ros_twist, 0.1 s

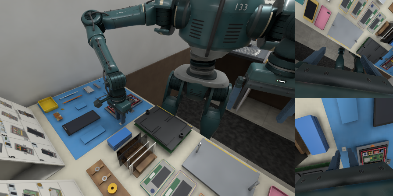R 379 -287 33, 0 0 -100, -35 -94 0, 24. L 386 157 272, 0 0 -100, 0 -100 0, 110. Base. Camera 763 -2 532, -73 -29 -62, -40 92 3

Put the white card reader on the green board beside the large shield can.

right_twist: {linear: {x: 0.001, y: 0.002, z: -0.089}, angular: {x: 0.00, y: 0.01, z: -0.08}}
right_gripper: {position: 0.024}
left_twist: {linear: {x: 0.000, y: 0.000, z: 0.000}, angular: {x: 0.00, y: 0.00, z: 0.00}}
left_gripper: {position: 0.110}
cmd_vel: {linear: {x: 0.000, y: 0.000}, angular: {z: 0.00}}
